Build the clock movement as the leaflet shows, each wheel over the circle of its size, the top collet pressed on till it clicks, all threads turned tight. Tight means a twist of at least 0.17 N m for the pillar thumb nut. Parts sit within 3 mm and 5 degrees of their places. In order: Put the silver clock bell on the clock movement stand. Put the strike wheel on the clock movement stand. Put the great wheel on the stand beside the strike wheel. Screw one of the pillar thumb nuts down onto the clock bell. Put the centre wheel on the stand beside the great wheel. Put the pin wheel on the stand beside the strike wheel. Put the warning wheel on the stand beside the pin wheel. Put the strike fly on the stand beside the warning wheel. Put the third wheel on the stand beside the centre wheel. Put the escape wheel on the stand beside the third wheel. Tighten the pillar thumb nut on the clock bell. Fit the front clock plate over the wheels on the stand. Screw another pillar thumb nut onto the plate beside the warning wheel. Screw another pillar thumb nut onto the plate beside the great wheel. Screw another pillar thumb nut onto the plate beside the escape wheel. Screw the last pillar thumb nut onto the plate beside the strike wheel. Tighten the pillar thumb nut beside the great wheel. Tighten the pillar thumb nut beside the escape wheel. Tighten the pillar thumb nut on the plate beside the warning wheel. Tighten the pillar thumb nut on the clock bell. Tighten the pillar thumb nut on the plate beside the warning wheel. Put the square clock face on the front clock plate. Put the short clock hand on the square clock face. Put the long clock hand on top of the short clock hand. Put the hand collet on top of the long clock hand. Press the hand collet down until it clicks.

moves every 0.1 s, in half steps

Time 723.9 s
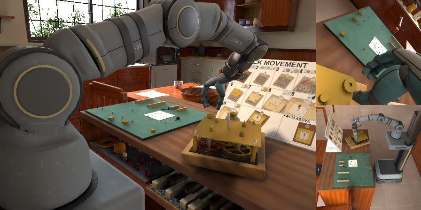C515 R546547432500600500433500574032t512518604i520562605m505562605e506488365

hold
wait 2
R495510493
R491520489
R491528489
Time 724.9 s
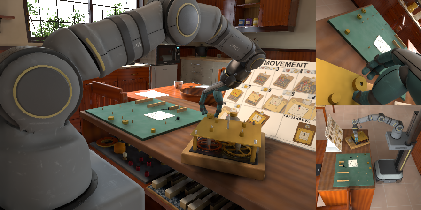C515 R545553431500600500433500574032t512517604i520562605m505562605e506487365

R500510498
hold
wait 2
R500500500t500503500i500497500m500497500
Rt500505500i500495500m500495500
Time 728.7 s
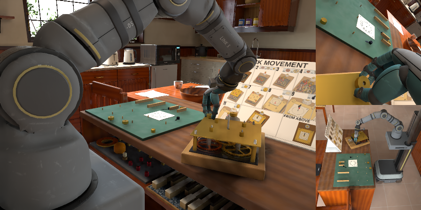C515 R545554431500600500469500595016t513523604i520551605m504550604e501476361

R500500500500522500500t503523492i498487495m501492496
R500498500500526500500i497487495
R500498500500526500500t504526490i497486494m500490495
R500500500500526500500t505524491i496486495
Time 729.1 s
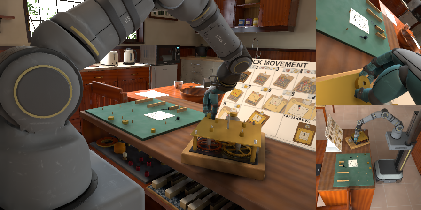C515 R545554431500600500480500598016t512523604i521551605m505551605e499473360

R500500500500526500500t505523492i497487495m500491496
R500500500500526500500
R498500500500526500500t504526490i497485494m499489495
R498500500500524500500t505529488i496484493m499488494
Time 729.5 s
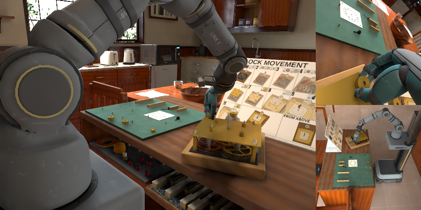C515 R545554431500600500496500600016t512523604i521551605m505551605e497470360

R498500500500520500500t506532486i496482492m499486493
R500498500500514500500
hold
hold
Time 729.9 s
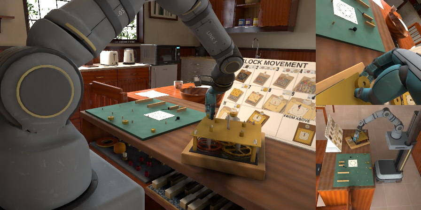C515 R545554431500600500504500600016t512522604i519551605m505550605e496469359

hold
R500500500500506500500
R500500500500510500500
R498500500500518500500
R498500500500522500500e481488507
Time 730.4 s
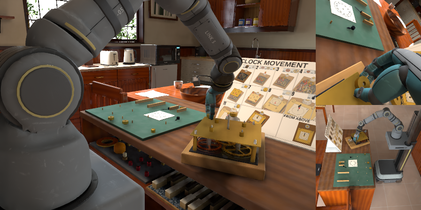C515 R545554431500600500508500600016t513522604i519551605m505550605e495468359

R498500500500526500500
R498498500500526500500
R498498500500526500500
R498500500500526500500
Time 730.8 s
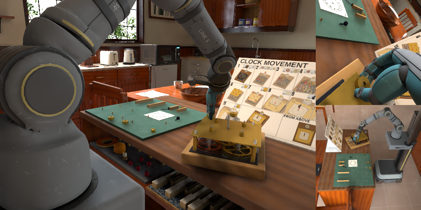C515 R545554431500600500522500598016t513522604i519551605m505550605e492466361

R498500500500526500500
R498500500500526500500
R498498500500524500500
R498498500500520500500
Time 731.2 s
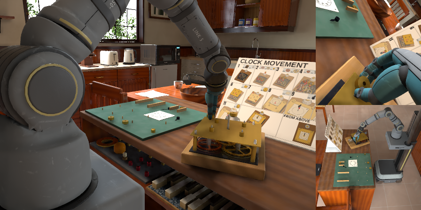C515 R545554431500600500535500594016t512522604i519551605m505550605e489465361

R498498500500514500500
hold
hold
Rt504532486i498482493m499487494
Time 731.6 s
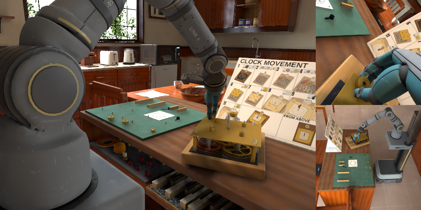C515 R545554431500600500541500591016t512522604i519551605m505550605e488464362

hold
hold
R498500502500504500500
R500500502500510500500
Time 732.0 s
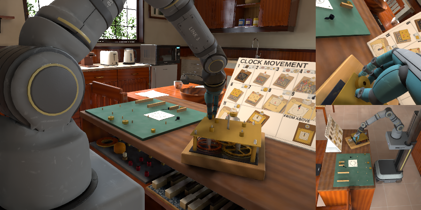C515 R545554431500600500541500591015t511523604i521550605m504550605e487464362

R500500502500518500500
R500500502500522500500
R500498502500524500500
R500498500500526500500t508531486m500486493
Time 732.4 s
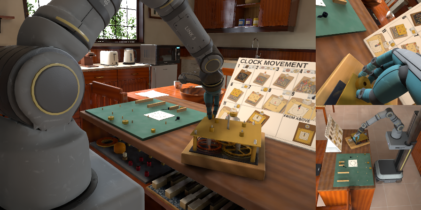C515 R544554431500600500551500586015t509523604i521550605m504551605e485464364

R500498500500526500500
R500500500500528500500
R500500500498526500500t510531486i496484492
R500498500498526500500
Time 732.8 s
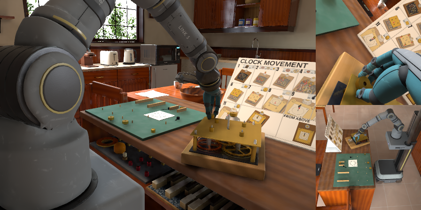C515 R545554431500600500563500578014t510523604i522549605m504551605e480464367

R500500502498524500500
R498498502500520500500
R498498502500514500500i493484493
hold
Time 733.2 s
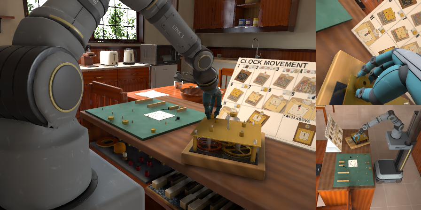C515 R545554431500600500571500570014t510523604i522549605m505551605e476465370

Rt510531486
hold
Ri501482492
Rt501531486m500487493
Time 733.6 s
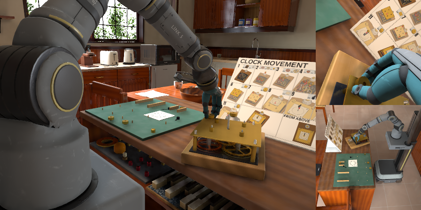C515 R545554431500600500572500569015t519524604i516552606m504549605e475465370

R500498500
Rt498530486i498482492
hold
hold
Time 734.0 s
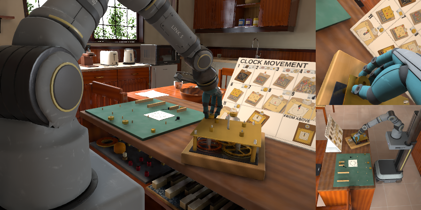C515 R545554431500600499572500569014t518524604i521550605m503549604e475465370

R500500500t497530486
hold
hold
hold
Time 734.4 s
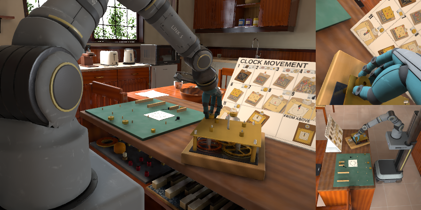C515 R545554431500600500572500569014t516524604i522550605m503550605e475465370

Rt498522492i496488495m501490495
R502498498t500507499i499497499m501497499
Rt501500500i500501500m500501500
Rt501499500i501501500
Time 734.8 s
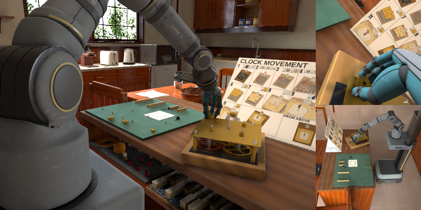C515 R545554431500600499572500569018t516521605i522552605m504552605e475465370

Rt500499500i500502500m499502500
Rt500498500i500502500m499502500
Rt499495500i500508500m500507500
Rt498494500i499508500m501508500
Rt497497500m502506500
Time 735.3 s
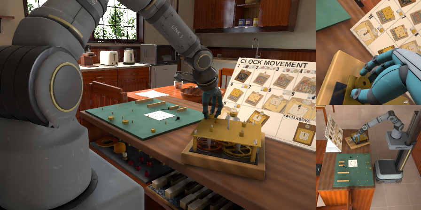C515 R545554431500600499572500569028t516517605i522558605m503558605e475465370

Rt497500500m502503500
Ri499501500
Rm501501500
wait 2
R498500500500484500500
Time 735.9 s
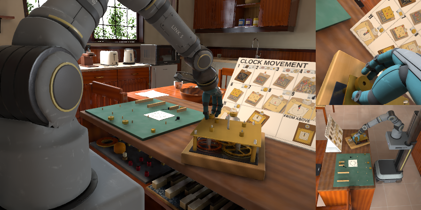C515 R545554431500600499572500569031t513517605i520561605m505561605e475465370

R498500502500466500500
R498500500500446500500
R500500500500432500500
R502498500502424500500
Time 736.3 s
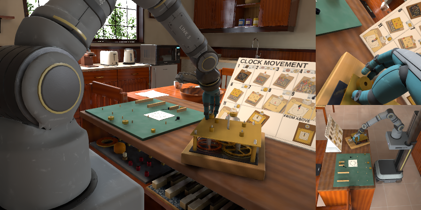C515 R544554431500600499554501584031t514518604i520561605m505561605e483464365

R502498500502420500500
R502498500502418500500t499500500
R502498500502418500500
R502498500502418500500
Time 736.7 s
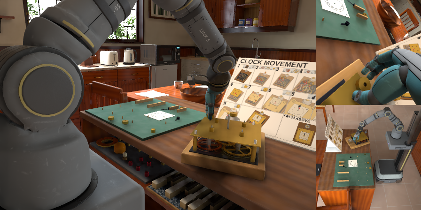C515 R544554431501600499513501599031t513518604i520561605m505561605e494467360

R502500498502418502500
R500500498502418502500
R500500498502420502500
R500500498500428500500
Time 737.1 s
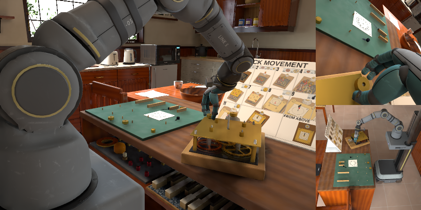C515 R544554431500600500469500595031t513518604i520561605m505561605e502475360

R500500498500440500500
R500500498500460500500
hold
hold
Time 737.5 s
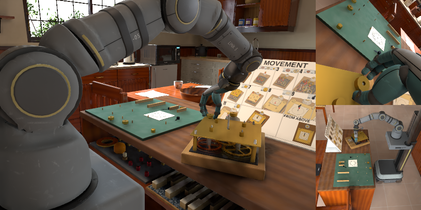C515 R544554431500600500445500583031t513518604i520561605m505561605e506482362

hold
hold
Rt500503500i500497500m500497500
R502498498t500505500i500495500m500495500
Ri500495500
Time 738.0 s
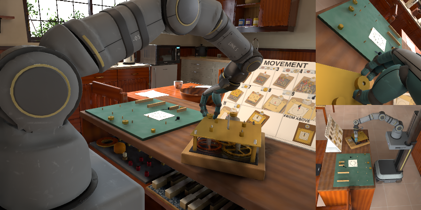C515 R544554431500600500444500583025t513520605i520558605m505558605e506483362

Rt500505500i500495500m500495500
Rt500499500i500495500m500495500
Ri500495500m500495500
Ri500499500m500495500
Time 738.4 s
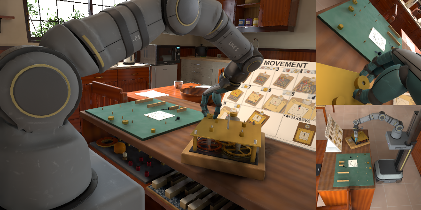C515 R544554431500600500444500583021t513520605i520553606m505553605e506483362

Rt500506499i499497499m500498499
Rt501516496i499493497m500495497
Rt502521494i498490497m499492496
Rt502522492i498489496m499490495
Rt502523492i498488496m499490495
R500498500500502500500t502524491i498487495m500489495
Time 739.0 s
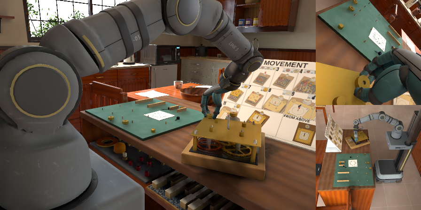C515 R545554431500600500444500583016t513523604i520553605m504551604e506483362

R500498500500508500500i498486495e491492505
R500498500500514500500t502525491
R500498500500520500500
R500498500500524500500
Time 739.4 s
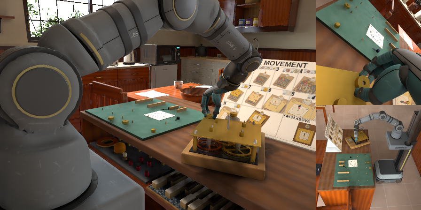C515 R545554431500600500451500587016t512523604i521552605m505551604e504481362

R500498500500526500500t502525490
R500498500500526500500
R500498500500526500500t504527489i497486495m499488495
R500498500500526500500t505528488m499488494
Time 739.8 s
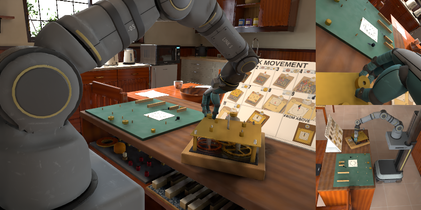C515 R544554431500600500463500593015t511523604i521551605m505551605e502477361

R500498500500526500500t505530487i496485494m499487493
R500498500500524500500t506531486i496484493m500486493
R500498502500522500500
R500498500500518500500m501487494
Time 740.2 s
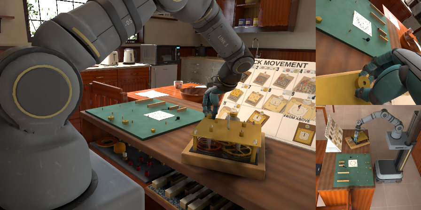C515 R545554431500600500476500597015t511523604i521551605m505551604e500474360

R500498500
hold
hold
hold
R500498500500504500500
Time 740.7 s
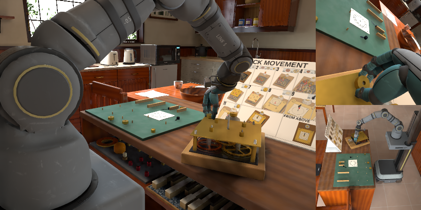C515 R545554431500600500480500598015t511523604i522551605m507551605e500473360

R500498500500510500500t507532485
R498498500500518500500
R498498500500522500500
R498498500500524500500
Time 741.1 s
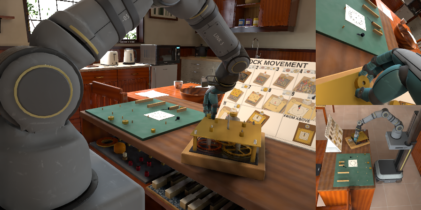C515 R545554431500600500488500599015t511524604i522551605m507551605e499471360

R498498500500526500500
R498498500500526500500t508532485i495484493
R498498500500526500500
R498498500500526500500
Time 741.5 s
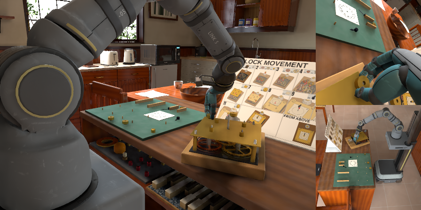C515 R545554431500600500503500600016t512523604i520552605m507551605e496469359

R498498500500526500500
R498500500500524500500
R498500500500520500500t509532485
R498498502500514500500
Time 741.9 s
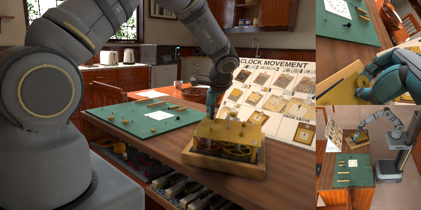C515 R545554431501600500515500599016t512523604i520552605m507551605e494467359

hold
hold
hold
hold
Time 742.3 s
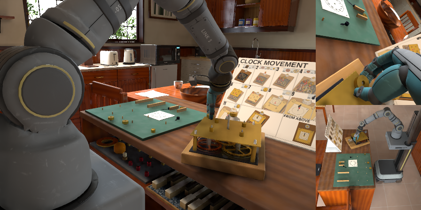C515 R545554431501600500518500598016t514523604i520552605m507550605e493467359

R496500501500504502500
R496500501500510502500
R496500501500518502500
R496498501500522500500
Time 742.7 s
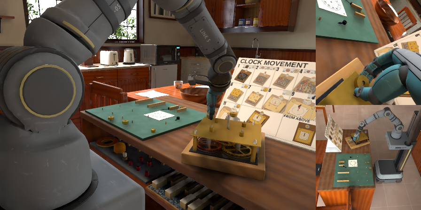C515 R545554431500600500523500597016t513523604i520552605m507550605e493466360

R496498501500524500500
R496498501500526500500
R496498501500526500500
R496498501500526500500
